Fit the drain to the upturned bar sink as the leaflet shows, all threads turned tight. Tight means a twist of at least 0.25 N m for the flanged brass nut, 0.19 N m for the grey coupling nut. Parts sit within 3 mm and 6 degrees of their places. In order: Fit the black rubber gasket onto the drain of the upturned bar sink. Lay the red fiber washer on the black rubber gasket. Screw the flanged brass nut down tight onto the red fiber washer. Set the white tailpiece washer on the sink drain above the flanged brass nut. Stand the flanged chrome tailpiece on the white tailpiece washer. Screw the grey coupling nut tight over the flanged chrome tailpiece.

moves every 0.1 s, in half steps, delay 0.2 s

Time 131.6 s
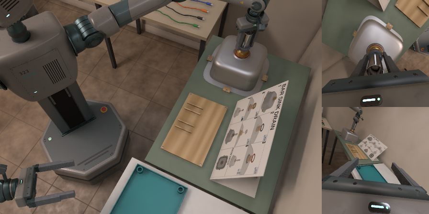C560 R415739321596514522526459412128e285781323 L588760480500600500402500481057e510699514

L497502500500550500500
L497502500500550500500
L497502500500552500500
L497502500500556500500
L497502500500582500500e498510501
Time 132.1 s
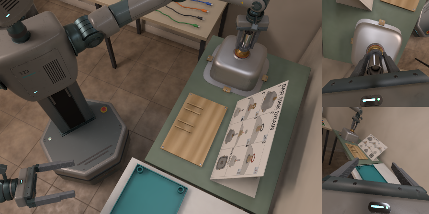C560 R415739321596514522526459412128e285781323 L588760480500600500401500514057e510699514

L497502500500610500500
L497502500500634500500
L497502500500644500500
L497502500500648500500
L497502500500648500500
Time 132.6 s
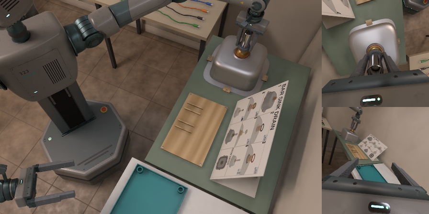C560 R415739321596514522526459412128e285781323 L588760480500600500428500569057e510700514

L497502500500636500500
L497502500500618500500
L497502500500580500500
L497502500499546498500
hold
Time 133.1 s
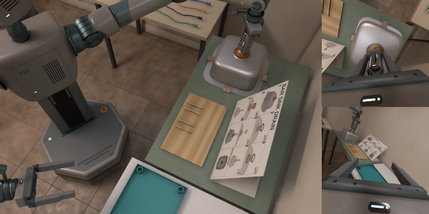C560 R415739321596514522526459412128e285781323 L588760480500600500508500600057e510700514

hold
hold
hold
L497498500500500500500
hold
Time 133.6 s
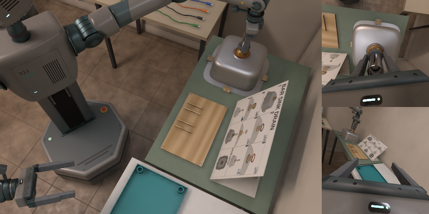C560 R415739321596514522526459412128e285781323 L588760480500600500521500598057e510700514

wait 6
L496498501500500500511
hold
hold
L496496501500490500500
L496496501499476498500
L497496500499444498500
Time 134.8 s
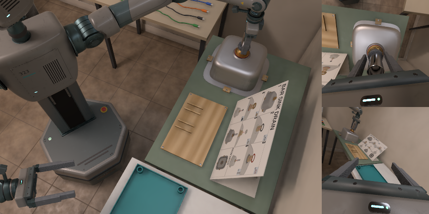C560 R415739321596514522526459412128e285781323 L588760480500600500521500598068e510700514

L497496500499410498500
L497496500500380500500
L496496501500362500500
L496496501500354500500e502494496
L496498501500352500500
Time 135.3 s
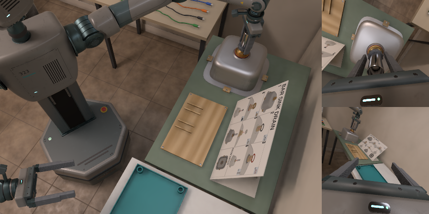C560 R415739321596514522526459412128e285781323 L588760480500600500473500596068e510699514

L496496501500352500500
L496498501500352500500
L496496501499352498500
L496496501499352498500e502498499
L496496501499352498500
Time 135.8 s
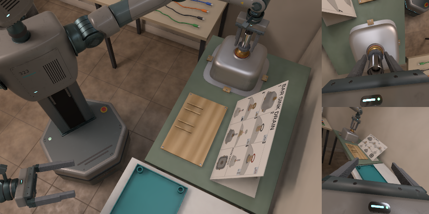C560 R415739321596514522526459412128e285781323 L588760480500600500405500532068e510698514

L496498501498352501500
L497496500500352500500
L497496500500352500500e500494494
L496496501500352500500
L496498501499352498500
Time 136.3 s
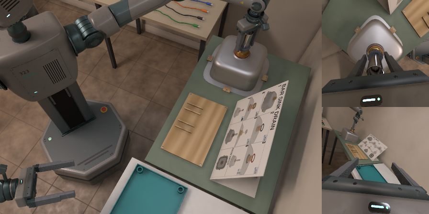C560 R415739321596514522526459412128e285781323 L588760480500600500421500439068e510697514

L497498503499352498500
L497498503500352500500
L496496501500352500500
L496496501500350500500
L496496501500350500500e499490496
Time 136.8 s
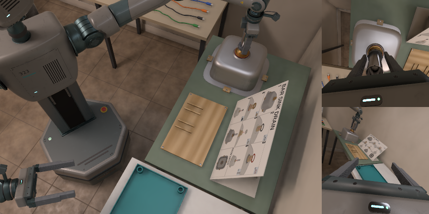C560 R415739321596514522526459412128e285781323 L588760480500600500506500400068e510696514

L496496501500352500500
L497496500500362500500
L497498500500376500500
L496498501500408500500
L496498501500444500500
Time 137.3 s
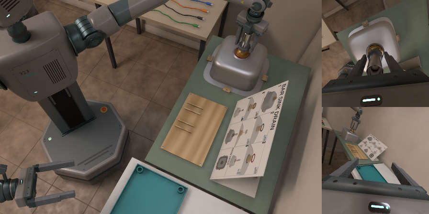C560 R415739321596514522526459412128e285781323 L588760480500600500586500448068e509694513

hold
L496496501499490498476
hold
hold
hold
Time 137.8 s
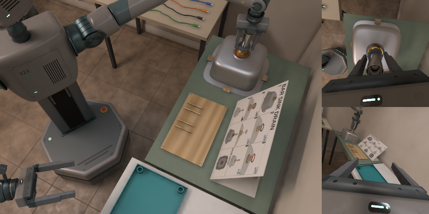C560 R415739321596514522526459412128e285781323 L588760480500600500598501478054e509694513

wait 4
L497496503
L498496504
hold
hold
L498496504500506500500
L498496504500528500500e505510496
L498496504502558499500
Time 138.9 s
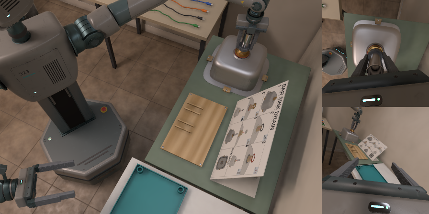C560 R415739321596514522526459412128e285781323 L588760480500600500598500478053e509694513

L498498504502592499500
L498498504502618499500
L498498504502634499500
L498498504502642499500
L500498503500644500500
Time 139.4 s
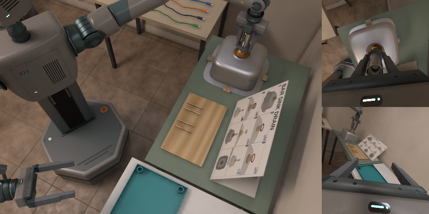C560 R415739321596514522526459412128e285781323 L588760480500600500571500430053e509696514

L500498503499646498500
L500498503500646497500
L500498503500646497500e501508502
L500498503500646497500
L500498503499646498500
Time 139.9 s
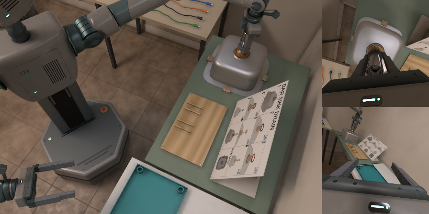C560 R415739321596514522526459412128e285781323 L587760480500600500484500401053e509697514

L500498500499646498500e502506499
L500498500499646498500
L500498500499646498500
L499498498499642498500e503510500
L499498498499618498500
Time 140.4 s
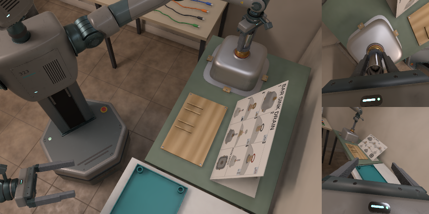C560 R415739321596514522526459412128e285781323 L588760481500600500410500456053e510698514

L497496500500590500500
L497496500500568500500
L497496500500556500500
L497496500500552500500
L496496498500554500500
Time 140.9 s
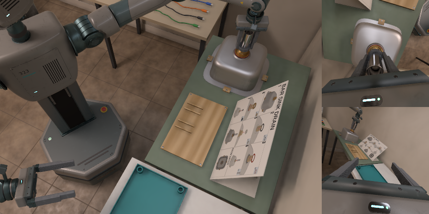C560 R415739321596514522526459412128e285781323 L588760481500600500401500513053e510699514

L496498498500576500500
L496498498500604500500
L496498498500628500500
L496498498500640500500e505508496
L494498500500644500500
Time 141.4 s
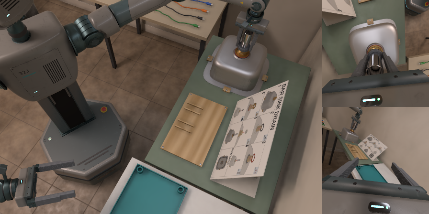C560 R415739321596514522526459412128e285781323 L588760481500600500423500564053e510699514

L494498500500644500500
L494498500500632500500
L494496500500612500500
L494496500500576500500
L496496501500544500500
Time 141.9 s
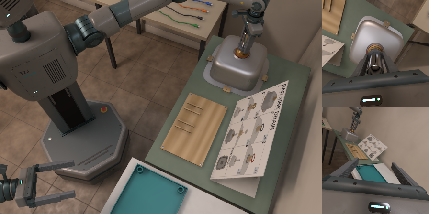C560 R415739321596514522526459412128e284781323 L588760480500600500502500600053e510701514

hold
L494496502
hold
hold
hold
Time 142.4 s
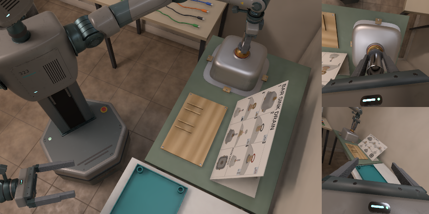C560 R415739321596514522526459412128e284781323 L588760480500600500521500598053e510700514

L494496502500500500515
hold
hold
hold
L497498500500498500500
L497498500500484500500
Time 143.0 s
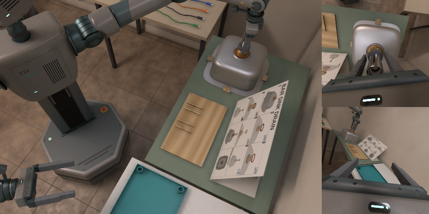C560 R415739321596514522526459412128e285781323 L588760481500600500521500598068e510701515

L496498501500464500500
L496496501500428500500
L496496501500394500500
L497496500500368500500
L496498501500354500500e500498497
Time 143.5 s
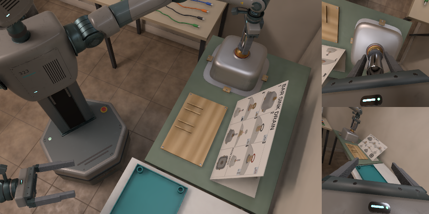C560 R415739321596514522526459412128e285781323 L588760481500600500491500600068e510700514

L496498501500350500500
L496498501500348500500
L496496501499348498500
L496496501499348498500
L496496501499348498500e502496499
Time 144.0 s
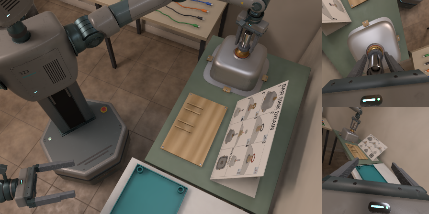C560 R415739321596514522526459412128e285781323 L588760480500600500413500548068e510699514

L496498501500348500500
L496496501500348500500
L496496501500348500500e503496495
L496496501500348500500
L496496501499348498500
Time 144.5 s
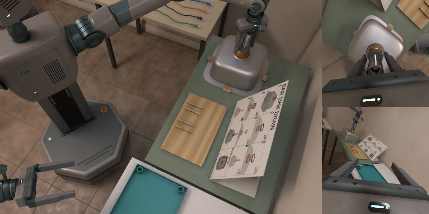C560 R415739321596514522526459412128e285781323 L588760480500600500412500452068e510698514

L497498503499348498500
L497496500499348498500
L497496500500348500500
L497496500500348500500
L496498501500348500500e500492494
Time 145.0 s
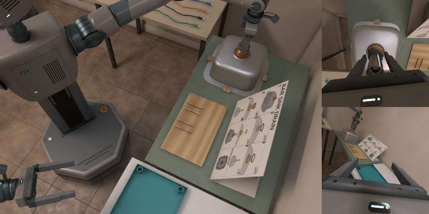C560 R415739321596514522526459412128e285781323 L588760480500600500493500400068e509697514

L496498501500348500500
L496498501499348498500
L497496503499348498500
L496496501499348498500e502494499
L496496501500350500500
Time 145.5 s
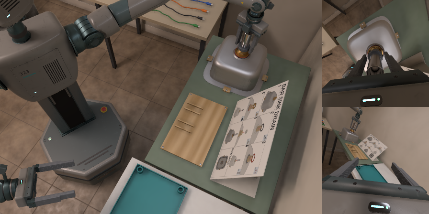C560 R415739321596514522526459412128e285781323 L588760480500600500581500441068e509696514

L496498501498362501500
L496498501498382501500
L496496501500420500500
L496496501500456500500
hold
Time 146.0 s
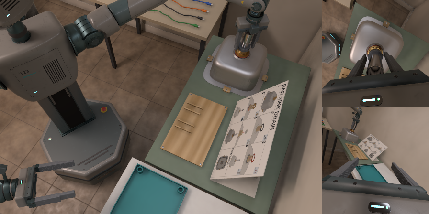C560 R415739321596514522526459412128e285781323 L588760480500600500597500523068e509694513

L496498501500494500476
hold
hold
hold
hold
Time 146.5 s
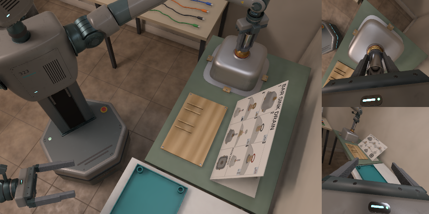C560 R415739321596514522526459412128e285781323 L588760480500600500595500531054e509693513

hold
L497496503500528500500
L497496503500560500500
L497496503500596500500
L497496503500622500500
L497496503500638500500e504516499
L497496503500646500500
L497496503500648500500
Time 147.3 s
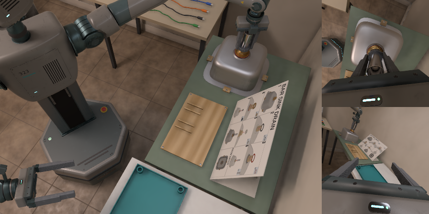C560 R415739321596514522526459412128e285781323 L588760480500600500599500483054e509695513

L498496501500648500500
L498496501500650500500
L497496503499650498500
L497496503499650498500
L497496503499650498500
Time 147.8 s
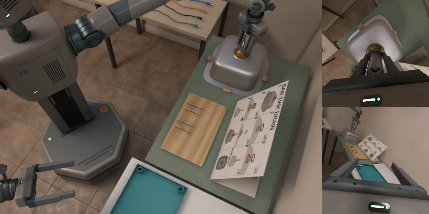C560 R415739321596514522526459412128e285781323 L588760480500600500541500409054e510697514

L497496503500648500500
L498496501500644500500e500510497
L498496501499620498500
L498496501499592498500
L498496501499568498500
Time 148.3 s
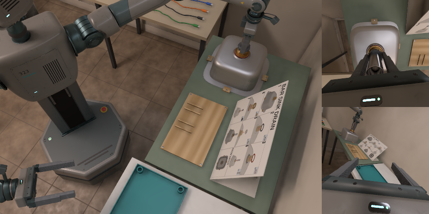C560 R415739321596514522526459412128e285781323 L588760480500600500448500415054e510698514

L498496501499556498500
L498496501499552498500
L498496501500550500500
L498496501500550500500
L498496501499550498500
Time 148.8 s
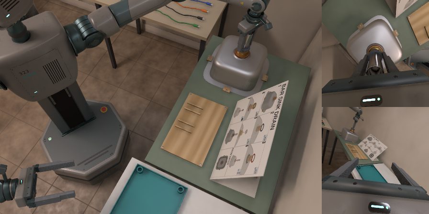C560 R415739321596514522526459412128e285781323 L588761480500600500416500446054e510699514

L498496501499550498500
L497496503499550498500
L497496503499550498500
L497496503500554500500
L498496501500578500500
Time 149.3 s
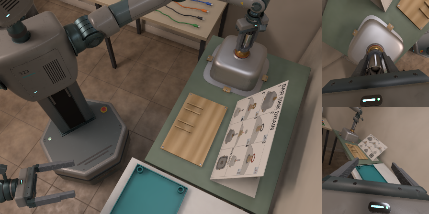C560 R415739321596514522526459412128e285781323 L588761480500600500403500476054e510699514

L497496500500606500500
L497496500499630498500
L497496500499642498500
L497496503500648500500
L497496503500650500500e503510497
